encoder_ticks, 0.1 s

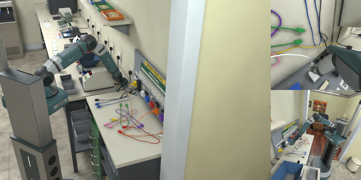R joints 20 60 91 -10 -95, 664 -258 905, 30 -75 -59, 58 64 -51, 2, tips 15 35 124, 16 59 125, 7 45 62. Torso joints 769. Base. Camera -946 -1194 2007, 75 44 -50, 50 -86 0
2276,2734,3080,1934,968,2,15,35,124,16,59,125,7,45,62,769,0,0,2048

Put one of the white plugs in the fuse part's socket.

2279,2742,3064,1942,966,0,16,46,121,17,49,122,7,45,62,769,0,0,2048
